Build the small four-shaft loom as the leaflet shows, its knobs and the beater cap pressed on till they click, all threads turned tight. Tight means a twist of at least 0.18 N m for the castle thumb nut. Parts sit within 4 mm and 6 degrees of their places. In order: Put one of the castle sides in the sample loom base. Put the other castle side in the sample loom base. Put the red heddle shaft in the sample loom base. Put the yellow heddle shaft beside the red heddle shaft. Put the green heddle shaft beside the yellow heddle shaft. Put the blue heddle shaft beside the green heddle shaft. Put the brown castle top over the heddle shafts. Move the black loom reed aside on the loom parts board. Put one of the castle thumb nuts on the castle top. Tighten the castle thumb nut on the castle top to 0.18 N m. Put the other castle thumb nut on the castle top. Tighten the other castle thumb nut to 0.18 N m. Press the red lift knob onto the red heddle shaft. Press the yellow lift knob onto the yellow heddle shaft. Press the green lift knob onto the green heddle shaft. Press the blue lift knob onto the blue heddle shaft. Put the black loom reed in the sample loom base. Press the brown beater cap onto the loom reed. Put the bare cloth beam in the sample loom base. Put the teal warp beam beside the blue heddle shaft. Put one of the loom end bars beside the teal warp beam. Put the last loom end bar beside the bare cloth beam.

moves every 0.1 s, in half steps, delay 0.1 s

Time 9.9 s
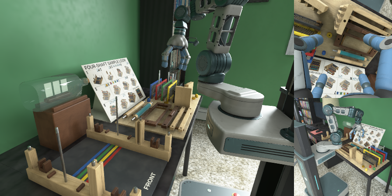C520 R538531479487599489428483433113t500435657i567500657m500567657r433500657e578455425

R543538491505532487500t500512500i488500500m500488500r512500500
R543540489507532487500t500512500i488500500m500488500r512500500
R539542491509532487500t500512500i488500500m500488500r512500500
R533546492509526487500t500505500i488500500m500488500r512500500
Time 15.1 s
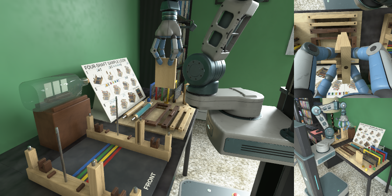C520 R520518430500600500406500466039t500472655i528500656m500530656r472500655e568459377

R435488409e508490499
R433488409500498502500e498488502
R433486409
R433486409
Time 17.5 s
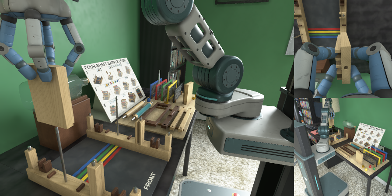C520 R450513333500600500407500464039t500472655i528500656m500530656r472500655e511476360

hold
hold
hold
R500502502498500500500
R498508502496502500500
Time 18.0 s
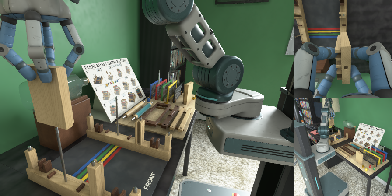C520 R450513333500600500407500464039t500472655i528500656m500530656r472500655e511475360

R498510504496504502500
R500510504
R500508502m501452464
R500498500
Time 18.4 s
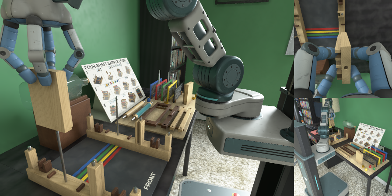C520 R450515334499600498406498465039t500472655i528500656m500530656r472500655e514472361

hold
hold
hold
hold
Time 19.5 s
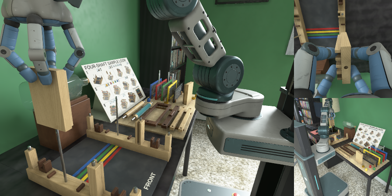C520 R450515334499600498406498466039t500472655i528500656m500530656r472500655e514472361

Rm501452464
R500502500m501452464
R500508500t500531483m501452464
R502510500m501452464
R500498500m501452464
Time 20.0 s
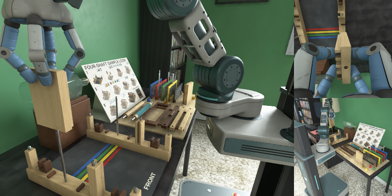C520 R450515334499600498406498466039t500472655i528500656m500530656r472500655e514472361

Rm501452464
Rm501452464r543500470
Rm501452464
Rm501452464
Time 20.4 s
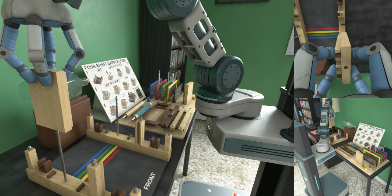C520 R450515334499600498406498466039t500472655i528500656m500530656r472500655e514472361

Rm501452464
Rm501452464
R502498502m501452464
R502496502m502452464
Rm502452464
R500496500m502452464
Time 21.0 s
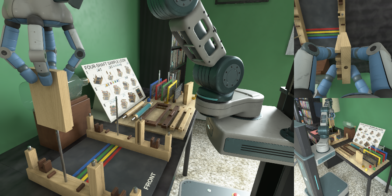C520 R450515334499600498406498466039t500472655i528500656m500530656r472500655e514472361

Rm502452464
Rm502452464
R502502500m502452464
R502508500m502452464
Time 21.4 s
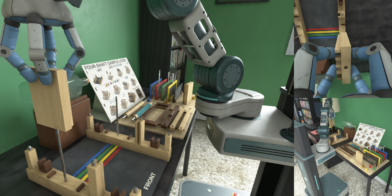C520 R450515334499600498406498466039t500472655i528500656m500530656r472500655e514472361

R500510500m502452464
R500512502m502452464
R500498500m502452464
Rm502452464
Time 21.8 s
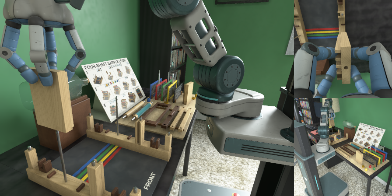C520 R450515334498600498406497466039t500472655i528500656m500530656r472500655e515471362

Rm502452464
Rm502452464
Rm502452464
Rm502452464
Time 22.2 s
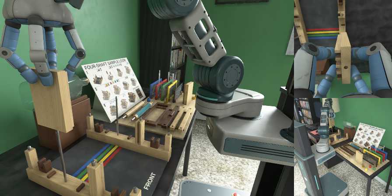C520 R450515334499600498406498466039t500472655i528500656m500530656r472500655e514472361

Rm502452464
R500496500m502452464
Rm502452463
R498496500502500500500m502452463
Rm502452464
Rm502452464
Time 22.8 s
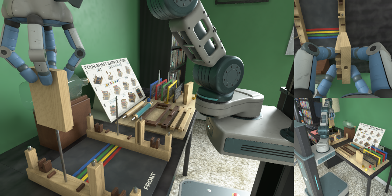C520 R450515333499600499406498466039t500472655i528500656m500530656r472500655e514473361

R500500502m502452464
R500506502m502451463
R500510500m502451463
R502510500m502452464
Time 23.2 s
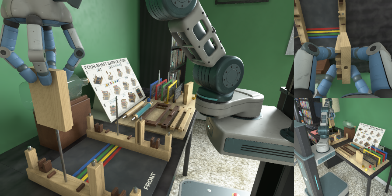C520 R450515334499600499406498466039t500472655i528500656m500530656r472500655e514473361

R500498500m502452464
Rm502452464
Rm502452464
Rm502452463
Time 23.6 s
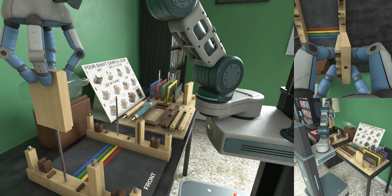C520 R450515334499600499406498466039t500472655i528500656m500530656r472500655e514473361

Rm502452463
Rm502452463
R502500500m502452463
R500504500m502452463
R500506500m502452463
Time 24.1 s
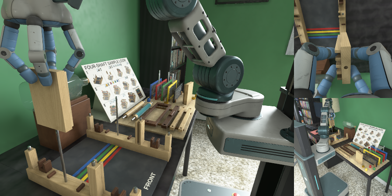C520 R450515334499600499406498466039t500472655i528500656m500530656r472500655e514473361

R500508500m502452463
Rm502452463
R500506498m502452463
R498504500m502452463
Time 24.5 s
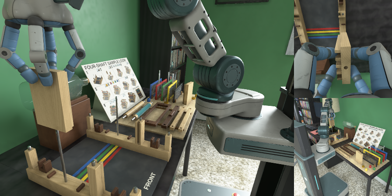C520 R450515334498600499406498466039t500472655i528500656m500530656r472500655e514472362

R498502500m502452463
Rm502452463
R502500500m502452463
Rm502452463
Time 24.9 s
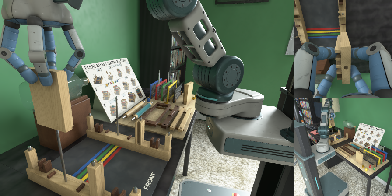C520 R450515334499600499406498466039t500472655i528500656m500530656r472500655e514473361

Rm502452463r543499470
R500498498m502452463r543499470
R498498498m502452463r543499470
R498502500m502452463r543499470
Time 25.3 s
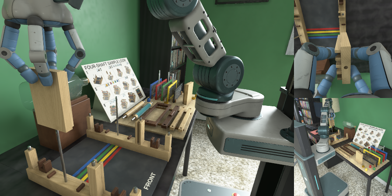C520 R450515334499600499406498466039t500472655i528500656m500530656r472500655e514472361

R500504502m502452463r543499470
R502506500m502452463r543499470
R500508500m502452463r543499470
R500506500m502452463r543499470
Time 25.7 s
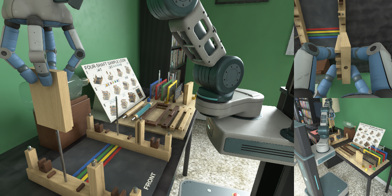C520 R450515334498600499406498466039t500472655i528500656m500530656r472500655e514472361

R498504498i456499469m502452463r543499470
R496502498i456499469m502452463r543499470
Rm502452463
R496500502m502452463
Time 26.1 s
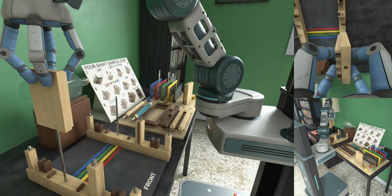C520 R450515334499600499406498466039t500472655i528500656m500530656r472500655e513473361

R498500504m502452463
Rm502452463
R502498504m502452463
R504498502m502452463
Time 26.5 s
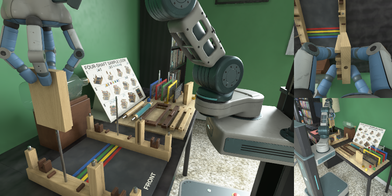C520 R449515334499600499406499466039t500472655i528500656m500530656r472500655e513473362

R504502502m502452463
R502504500m502452463
R500506500i455499469m502452463
R498506498i455499469m502452463r543499471
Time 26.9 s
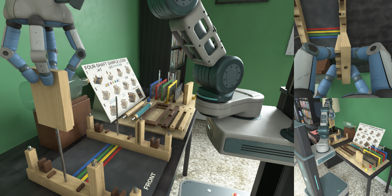C520 R450515334499600499406498466039t500472655i528500656m500530656r472500655e514472362

R498504496i456499469m502452463r543499471
R502502498i456499469m502452463
R502502498i456499469m502452463
R502500498i456499469m502452463r543499471
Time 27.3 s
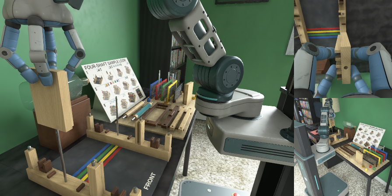C520 R450515334499600499406498466039t500472655i528500656m500530656r472500655e514472362

R504500498i456499469m502451463r543499471
R502500498i456499469m502451463r543499471
R500502500i456499469m502451463r543499471
R498504500i456499469m502451463r543499471
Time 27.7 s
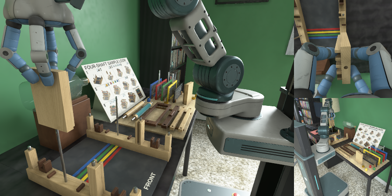C520 R451515334499600499406498466039t500472655i528500656m500530656r472500655e515472362

R500504502i456499469m502451463r543499471
Ri456499469m502451463r543499471
R498502498i456499469m502451463r543499471
R500502496i456499469m502451463r543499471
